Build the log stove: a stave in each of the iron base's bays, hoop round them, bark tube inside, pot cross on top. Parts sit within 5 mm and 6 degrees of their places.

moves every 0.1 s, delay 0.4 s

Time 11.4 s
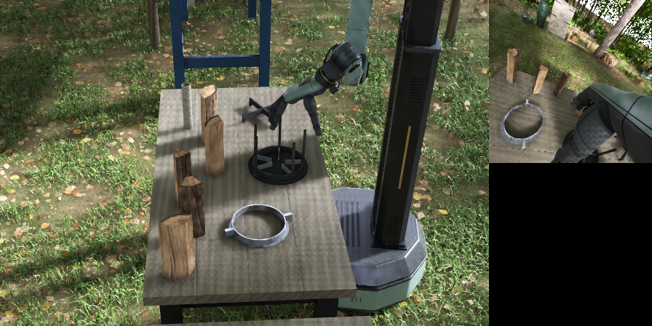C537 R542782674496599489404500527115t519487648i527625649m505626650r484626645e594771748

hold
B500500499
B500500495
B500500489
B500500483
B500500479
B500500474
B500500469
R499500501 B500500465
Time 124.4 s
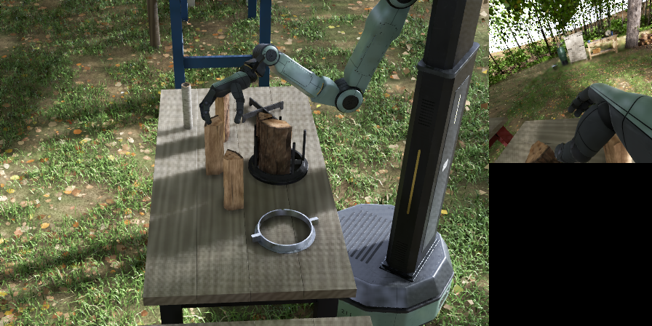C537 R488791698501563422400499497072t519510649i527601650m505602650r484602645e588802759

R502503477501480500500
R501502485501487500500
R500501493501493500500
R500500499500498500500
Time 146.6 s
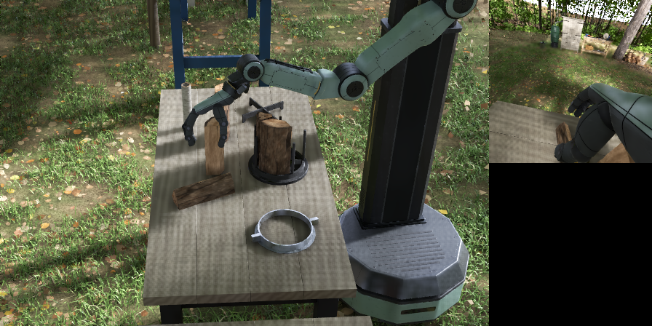C537 R474798681495591458401500513072t519510649i527601650m505602650r484602645e588772726

R504500496500498500500 B506500491
R505500494500498500500 B506500490
R505500495500498500500 B507500489
R505500495500498500500 B508500488
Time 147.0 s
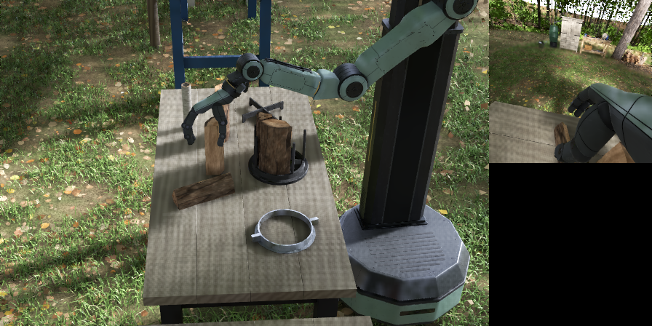C537 R474798683494591458401500514072t519510649i527601650m505602650r484602645e588773725

R505499494500498500500 B508500487
R506500492500498500500 B508500486
R507500492500497500500 B509500485
R507500492500497500500 B510500484
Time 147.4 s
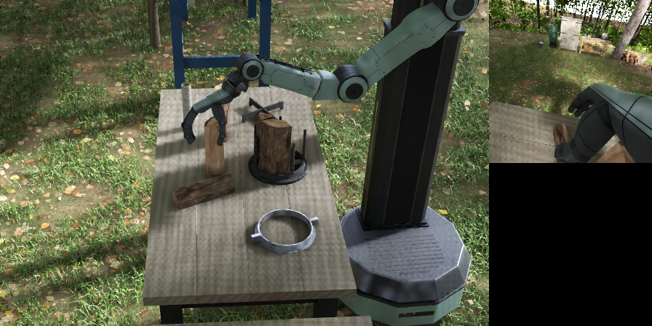C537 R473798684494591458401500514072t519510649i527601650m505602650r484602645e588773724

R507499491500497500500 B510500484
R508500490500497500500 B511500483
R508500490500497500500 B511500482
R508500489500496499500 B511500481
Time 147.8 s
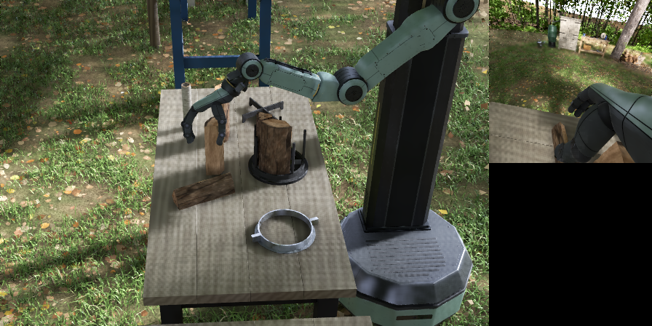C537 R473798685494591459401500515072t519510649i527601650m505602650r484602645e588775723

R509500489500496499500 B512500481
R509500488500496500500 B513500481
R510500487500496500500 B513500480
R510499487500496500500 B513500479
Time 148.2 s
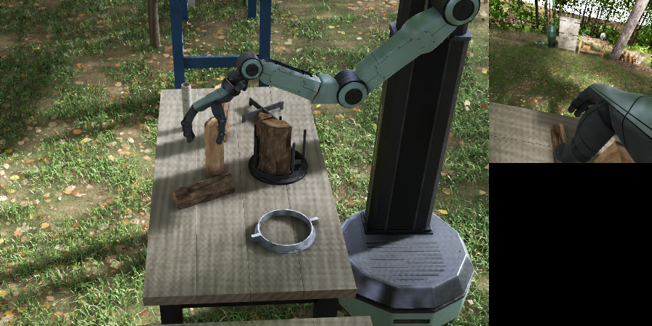C537 R473798686493591459401500515072t519510649i527601650m505602650r484602645e587776721

R510500488500496500500 B513499478
R510500488499496500500 B513499478
R510500486499496500500 B514499479
R511500484500495500500 B514499478
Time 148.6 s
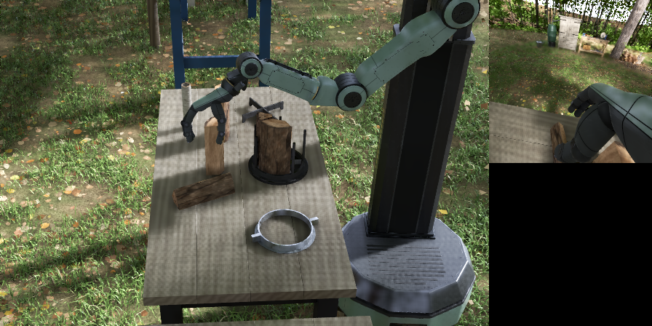C537 R473798686494591459401500515072t519510649i527601650m505602650r484602645e587778718

R511500483500495500500 B514499477
R511500484500496499500 B515499477
R512499485500496500500 B515499478
R512499484500495500500 B515499477
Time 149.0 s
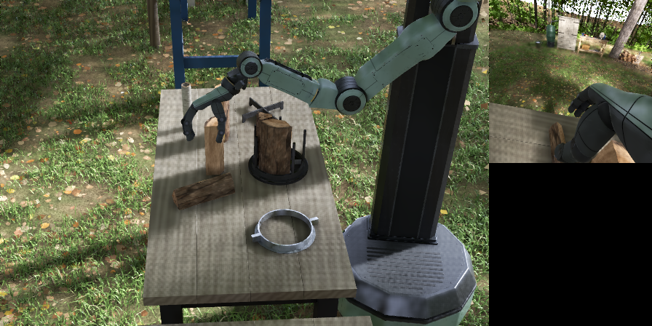C537 R473798687493591458401500516072t519510649i527601650m505602650r484602645e587780715

R512500483500495500500 B515499477
R512500483500495500500 B515499477
R512501483500495499500 B515499477
R511500484500495499500 B515499476
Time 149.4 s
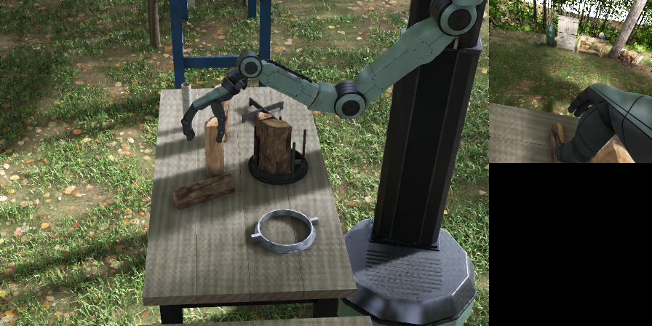C537 R473798687493591459401500517072t519510649i527601650m505602650r484602645e586782712

R512500484499495500500 B515499476
R512500483499495500500 B515499476
R512500483500495500500 B515499477
R512499483500495500500 B515499477
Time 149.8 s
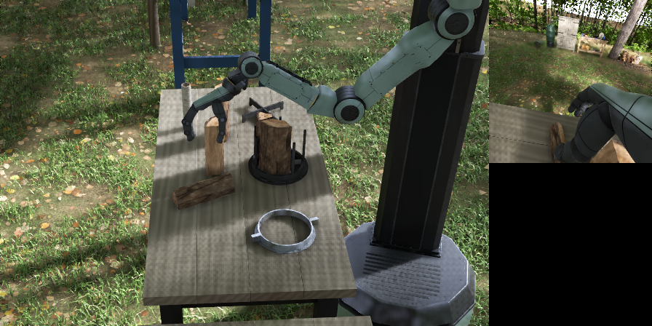C537 R473798687493591459401500517072t519510649i527601650m505602650r484602645e585784709

R512500482500495500500 B515499477
R512500483500495500500 B515499476
R512500484500495500500 B515499477
R512500483500495499500 B515499477
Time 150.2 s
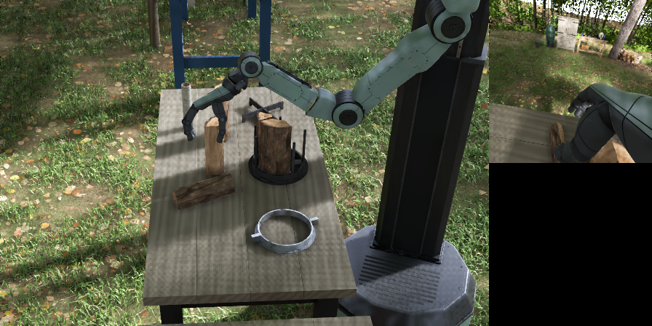C537 R473798687493591459401500517072t519510649i527601650m505602650r484602645e585787705

R512500482500495499500 B515499478
R511500483499495500500 B514499478
R511500484499495500500 B514499478
R511500484500495500500 B513499478
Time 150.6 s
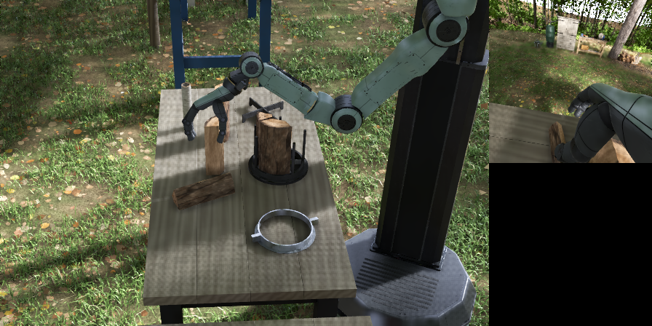C537 R474798687493591459401499517072t519510649i527601650m505602650r484602645e584789702

R511500484500495500500 B513499479
R511500484500495499500 B513499480
R510499485500495499500 B513499480
R510500484500496500500 B513500481
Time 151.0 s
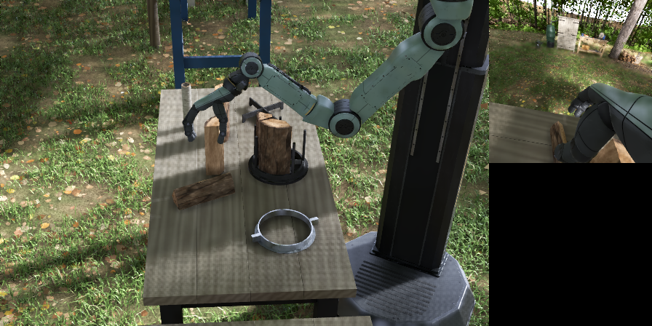C537 R474798686493591459401500516072t519510649i527601650m505602650r484602645e582791699

R510500485500496500500 B512500481
R509500486500496500500 B511500481
R509499488499496500500 B511499481
R509499488499496500500 B511499482
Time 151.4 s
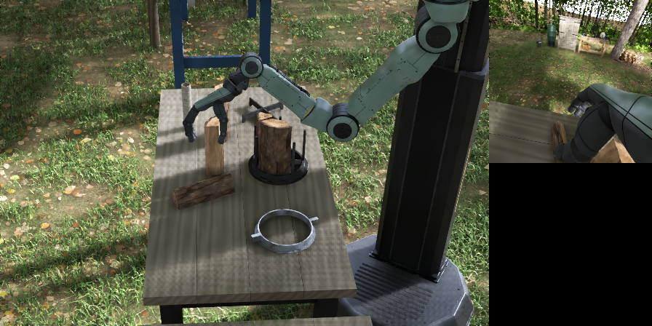C537 R474798686494591459401500515072t519510649i527601650m505602650r484602645e581793696

R508500487500496500500 B510500483
R508501485500496500500 B510500485
R508500487500497500500 B510500484
R507500489500497499500 B509500485
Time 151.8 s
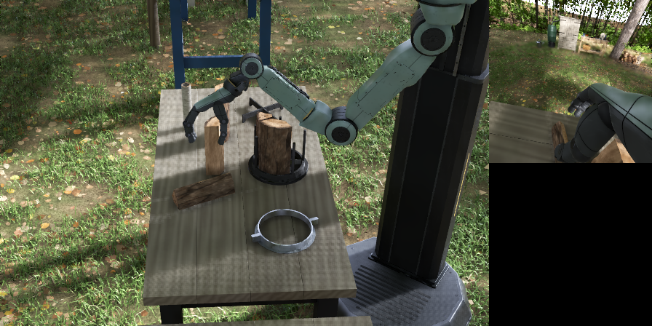C537 R475798685493591459401500515072t519510649i527601650m505602650r484602645e580794694

R507500489500497499500 B508500486
R506499489500497500500 B508500487
R506500490500497500500 B507500487
R506500491500497500500 B506500488
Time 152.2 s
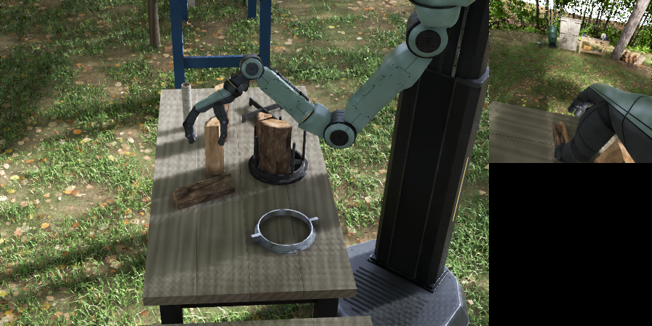C537 R475798684493591459401500515072t519510649i527601650m505602650r484602645e578796692

R505500491499498500500 B506500489
R505499491499498500500 B506500491
R504500491500497500500 B505500492
R503500492 B504500492
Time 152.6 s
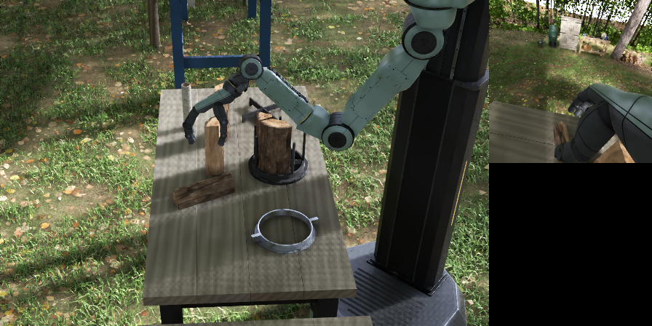C537 R475798683494591459401500514072t519510649i527601650m505602650r484602645e578797690

R503500494500499500500 B504500493
R503500495500499500500 B503500494
R503500495500498500500 B502500496
R502500495 B502500496
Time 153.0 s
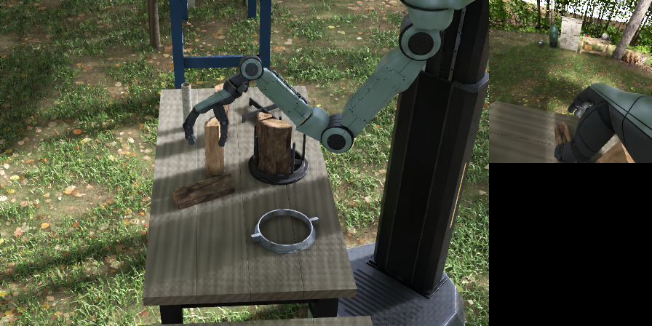C537 R475798681494591459401500513072t519510649i527601650m505602650r484602645e577797689

R501499496
R501500497
R501500497500499500500
hold
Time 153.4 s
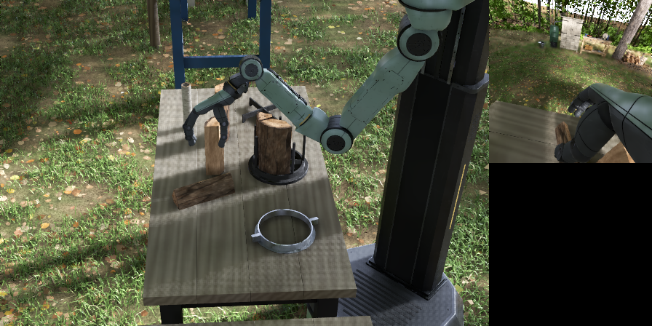C537 R475798681495591459401500513072t519510649i527601650m505602650r484602645e577798688

R500500499
R500500499
hold
R500500499
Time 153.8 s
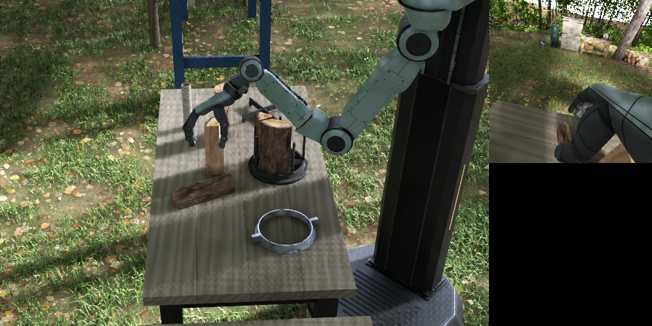C537 R475798680495591459401500512072t519510649i527601650m505602650r484602645e577798688

R500500499
hold
hold
R497505500502504498500t500504500i500497500m500497500r500497500
R492510500505510496500t500505500i500498500m500498500
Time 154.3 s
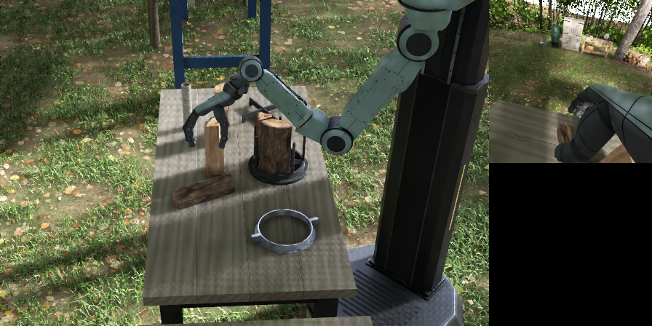C537 R475798679495591459401500512072t519510649i527601650m505602650r484602645e577798687

R488515500507515493500t500501500i501500500r500499500
R485519500508518491500t500502500i500499500m500499500r500499500
R484522500508520490500t499500500i500499500
R483522501508521489500t500501500
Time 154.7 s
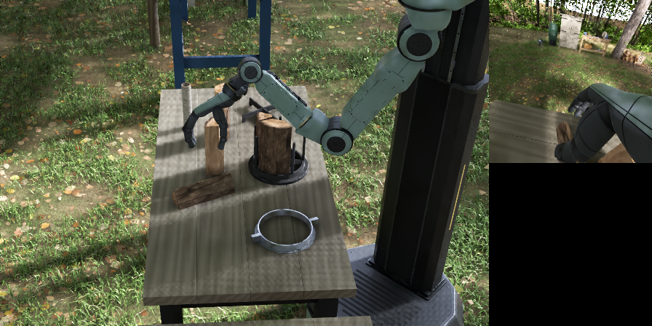C537 R473801679495592462402503519068t520513649i527599650m505600650r484600645e576798686

R483522501507521488500
R483522501506521487500
R483521502504521488500
R484520502503520489500
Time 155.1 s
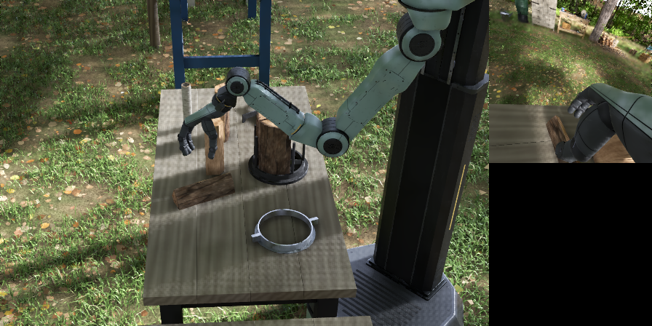C537 R467810680500596473413514548066t519514649i527599650m505600650r484600645e569794680

R486520502502518489500
R488519501501516490500
R490518501501513493500
R494517501501508496500
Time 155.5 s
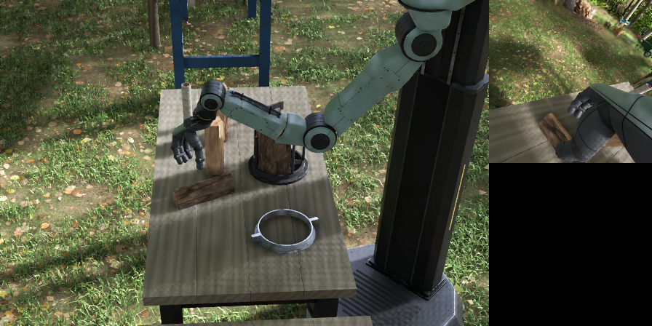C537 R460820681511597477437525573066t519514649i527599650m505599650r484599645e557785676

R498513501500504498500
R499506501500502500500
hold
hold
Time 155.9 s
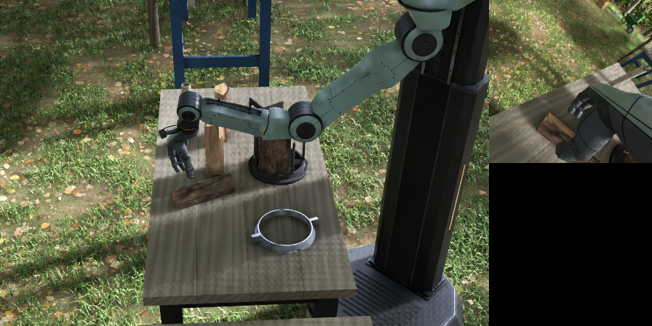C537 R456828682519595475456531584066t519514649i527599650m505599650r484599645e547776675

R502510498
R503521497500500501500
R503527497
R502528497500500501500
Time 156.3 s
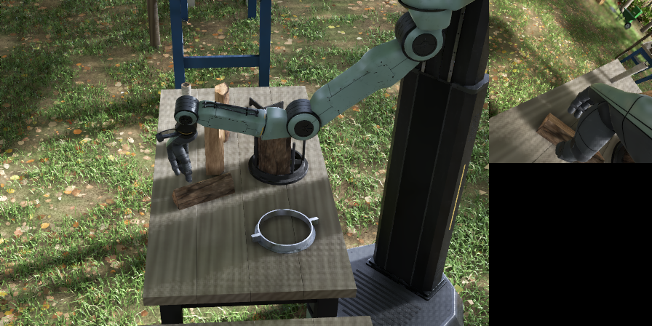C537 R455830682518595474458531585066t519514649i527599650m505599650r484599645e547775675

R502524498
R502519499
R501515499
R500513499
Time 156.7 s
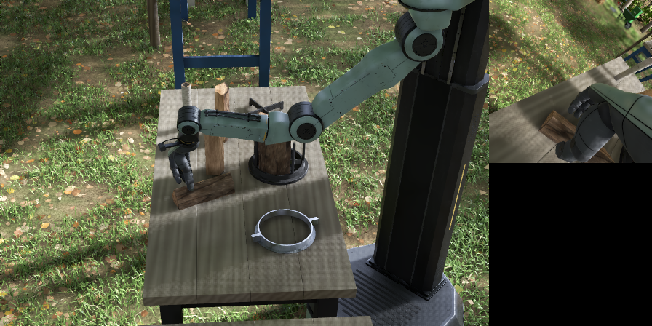C537 R456841681518595474457531585066t519514649i527599650m505599650r484599645e549777674

R500507500
R500502500
hold
hold
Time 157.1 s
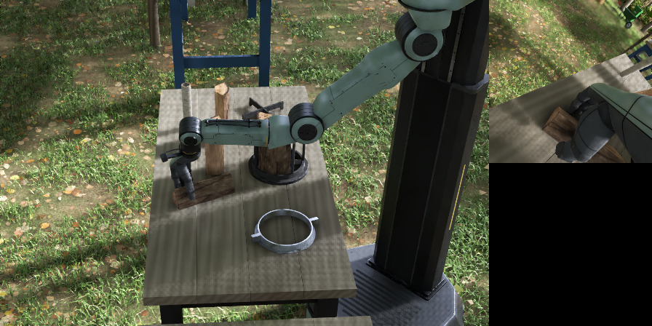C537 R457848680517595474457531585066t519514649i527599650m505599650r484599645e549778674

Rt500503500i500497500m500496500r500497500
Rt500507500i500493500m500492500r500493500
Rt500510500i500490500m500490500r500490500
Rt500511500i500489500m500489500r500489500
Rt500510500i500489500m500499500r500489500
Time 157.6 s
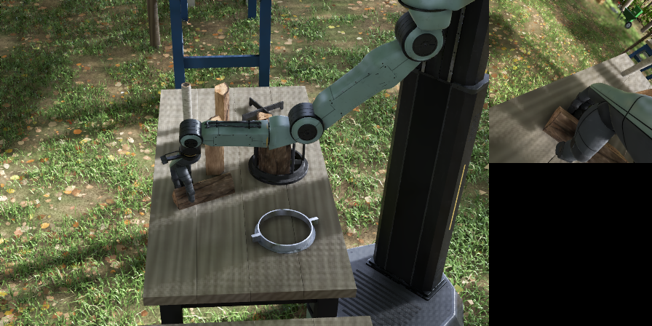C537 R457849680517595475457530585065t519514649i527598650m505599650r484599645e549778674

Rt500504499i500498499m500499499r500499500
Rt501517497i500494498m500497498r500498499
Rt502528493i500488496m500492497r500496499
Rt502529493i500484497r500495499
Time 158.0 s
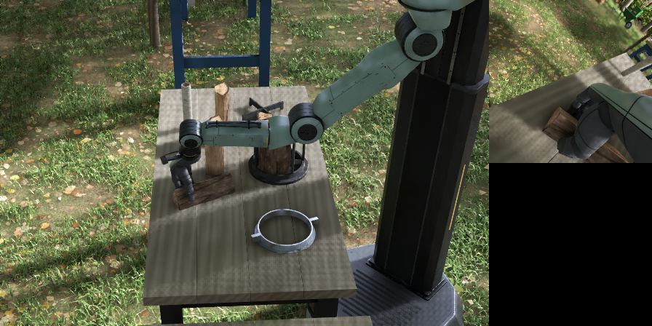C537 R457849680517595474457531585049t519520649i527588651m505589651r484589646e549778674

Rt502530493i500482497m500490498
hold
Rt501529493
hold
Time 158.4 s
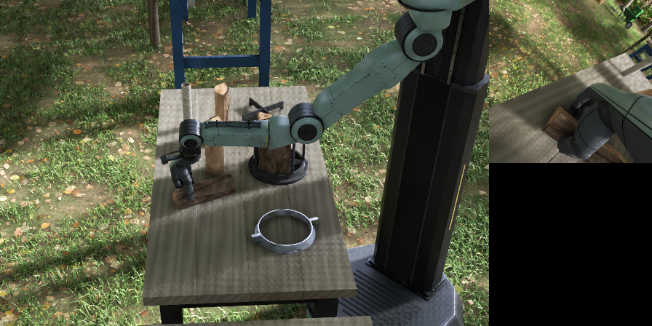C537 R457849680517595474457531585047t520523649i527589650m505590649r483590646e549778674

R501495496498500503500
R502488490496499507500
R504482485495498511500
R506479481493498512500
R508479480492497513500
R509478479491497514500
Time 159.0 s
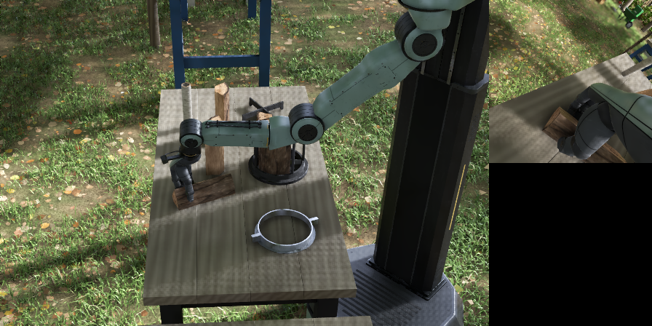C537 R457848679514595472456531584047t520522649i527588650m505589650r483590646e553782674

R511477479491497515500
R512477479490496517500
R514478479488496517500
R516479480487496517500
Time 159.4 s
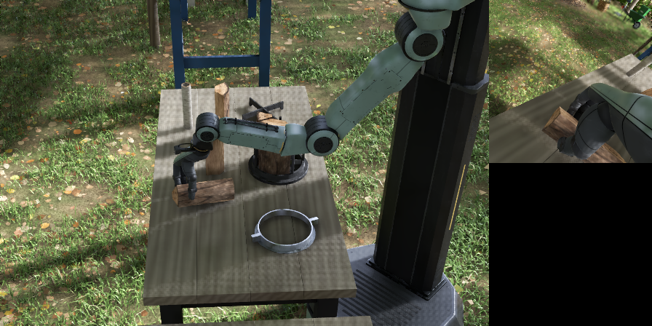C537 R459839670497593463446530579047t520522649i527588650m505589650r483590646e567793673

R518480481487496518500
R520481482486495519500
R522483482485495520500
R523487484484495520500
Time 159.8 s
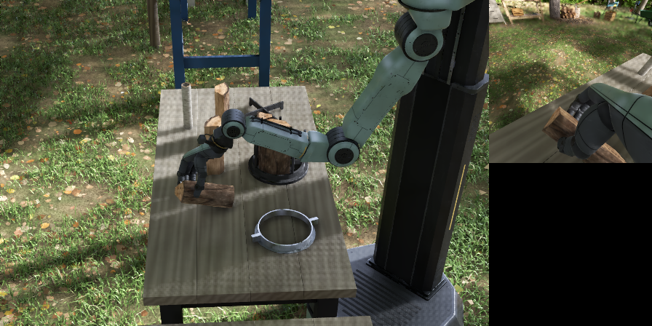C537 R464828660476582448434526571047t520522649i527588650m505589650r483590646e585802674

R523490486484495520500
R520494489485495517500
R517497492487496514500
R514499494488497513500
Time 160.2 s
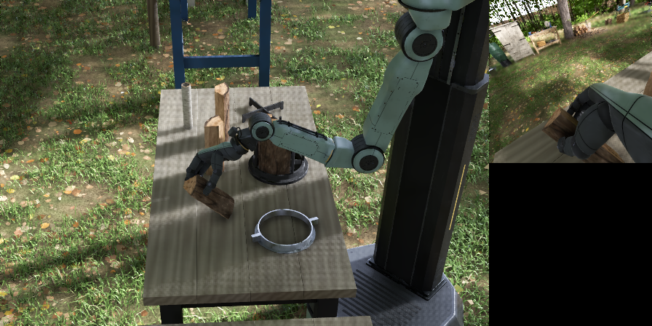C537 R472819651459559431422518561047t520522649i527588650m505589650r483589646e606808676

R512501495490497510500
R509501496492498508500
R508501496492498507500
R508502496493498507500
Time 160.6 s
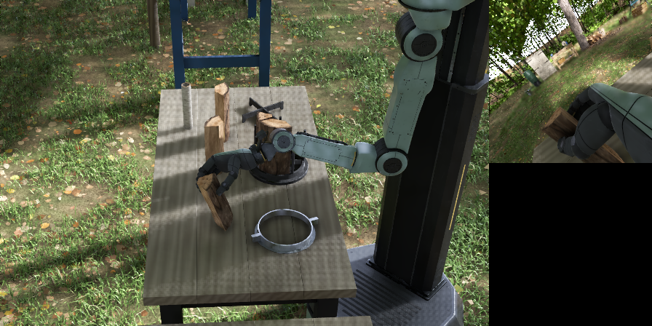C537 R480816645453532418415509552047t519522649i527588650m505589650r483589646e620810676

R508502496493498507500
R507503497493498507500
R505503498494498505500
R502501499497499503500
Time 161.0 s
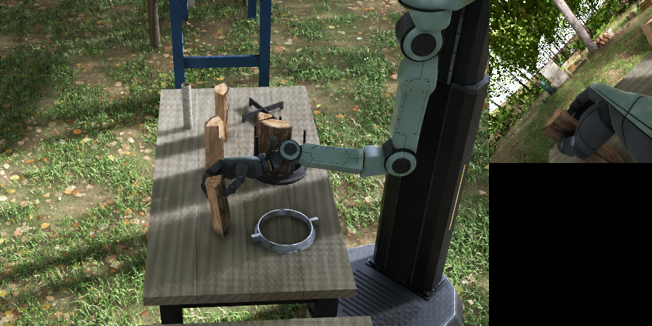C537 R484816643452515413413504549047t519522649i527588650m505589650r483589645e625810676

hold
hold
R501500500
R501502500
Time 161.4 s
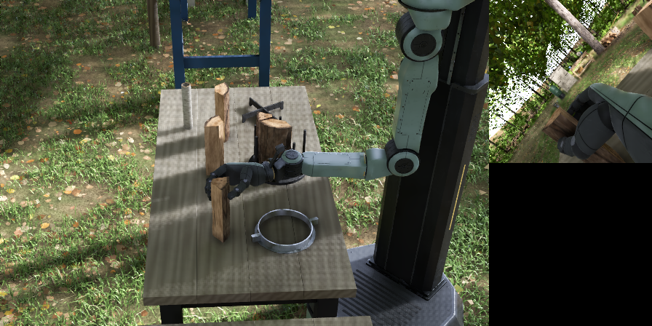C537 R487817642454504411411500546047t520522649i527588650m505589650r483589645e626810676

hold
Rt500530493r501496499
hold
hold
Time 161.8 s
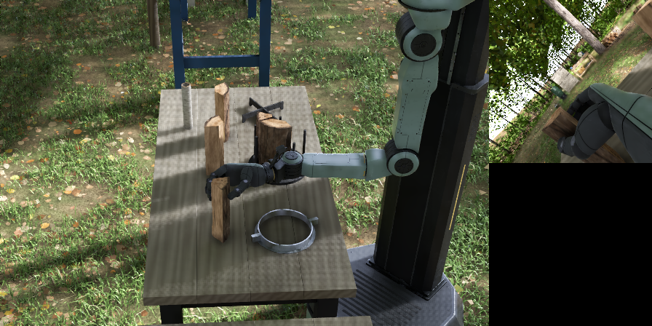C537 R487817642454503411411499546047t520522649i527588650m505589650r483589645e626810676

R500500500
hold
hold
hold
hold
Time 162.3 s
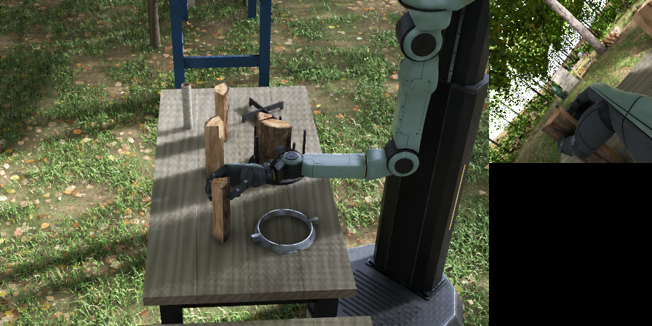C537 R487817642454503411411499546047t520522649i527588650m505589650r484589645e626810676

hold
Rt499530492i499483496m501491498
hold
Rt499521496i500488498m500494499r500498500
R500501500t500506499i500497499m500498499r500499500
Rt500499500i501500500m499500500r500501500
R500501501i500501500m500501500
R501501501i500501500m500501500r500501500
Rt500499500i500501500m500502500r500502500
Rt500497500i500503500m500504500r500504500
Rt500494500i500506500m500506500r500507500
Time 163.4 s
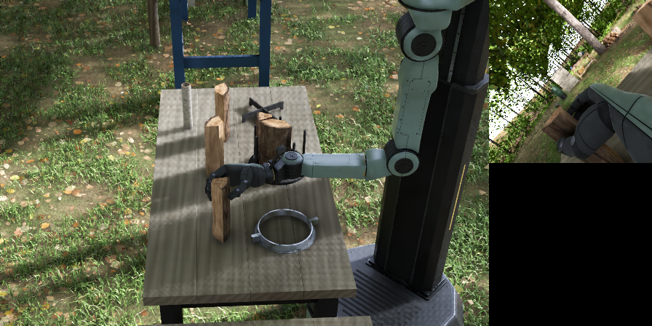C537 R487817642454503411411500546050t521520649i527589650m505590650r484589645e625810676

Rt499491500i500509500m500509500r500510500
Ri500509500m500508500r500509500
hold
Rt500499500
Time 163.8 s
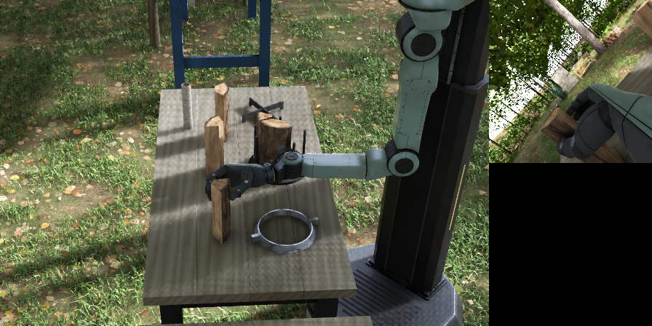C537 R487817642454503411411500546055t520518649i527592650m505593650r484592645e626810676

hold
hold
hold
hold
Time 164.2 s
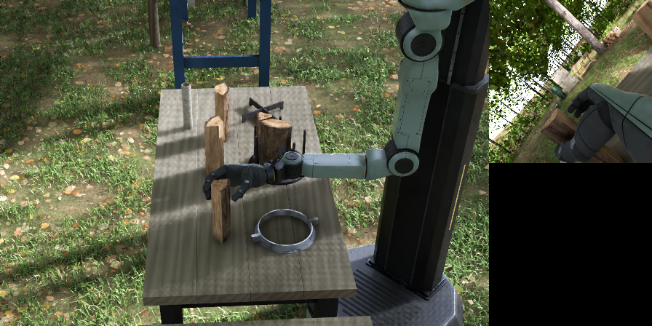C537 R487817642454503411411500546072t519510649i527602650m505602650r484602645e626810676

R500498500
R501489502
R502480505
R503473507
R504470507
R504468507
R504468507
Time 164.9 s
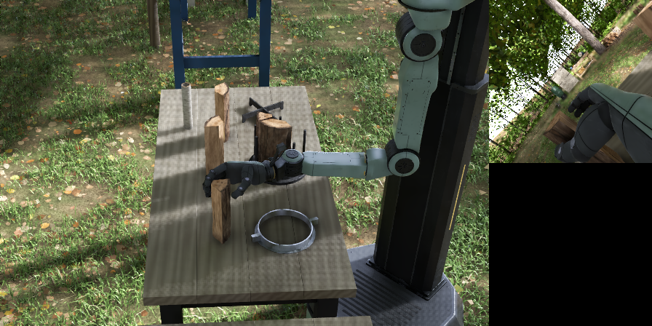C537 R487812643454503411411500546072t519510649i527602650m505602650r484602645e626810676

R503470506502499499500
R502475504507498498500
R499485500514495495500
R497494497520494493500
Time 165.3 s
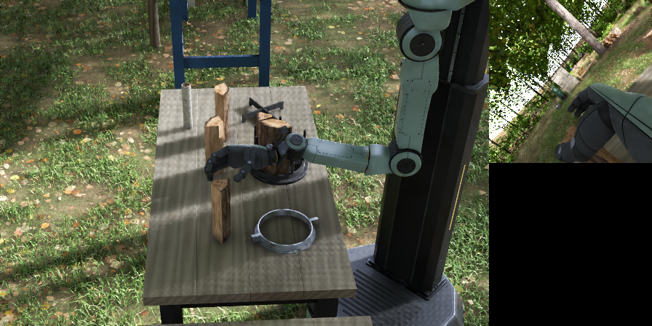C537 R489799646454504411411500546072t519510649i527602650m505602650r484602645e628810676

R495498495523493492500
R495499494523493491500
R496499495521494491500
R497499495519495491500
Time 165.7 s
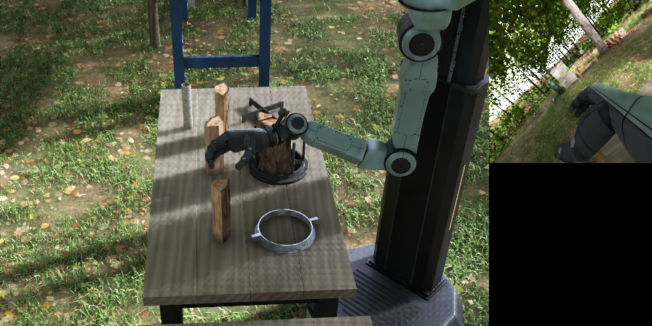C537 R489792647460524412409498541072t520510649i527602650m505602650r484602645e622810676

R498500496515496493500
R498499497510497496500
hold
hold
